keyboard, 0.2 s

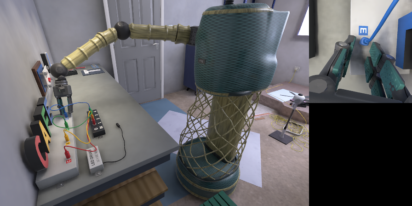R -526 441 775, 9 94 -34, -97 0 -24, 29. Base. Camera 516, -1 46 89, 100 2 0

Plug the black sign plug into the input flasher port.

> a1 r25 w5
